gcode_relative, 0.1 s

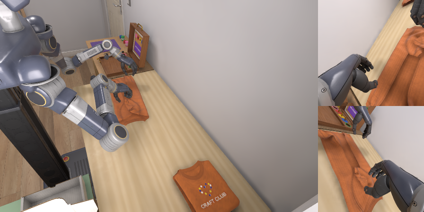R 398 5 108, 11 4 -99, 89 44 12, 38, tips 15 21 124, 21 73 125, 4 73 125, -13 74 122, -28 75 109. L 524 233 112, 12 -8 -99, -77 62 -15, 37, tips 15 -21 124, 21 -73 126, 4 -73 125, -13 -74 122, -28 -76 109. Base. Camera 198 -840 828, 35 65 -68, 90 -44 4

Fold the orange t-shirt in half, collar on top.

T1 G91 G1 X-2.1 Y-3.2 Z-3.2 A-0.4 B0.1 C2.9 S37.9
T2 G91 G1 X1.1 Y-15.6 Z-0.1 A0.2 B0.5 C-3.2 S37.0
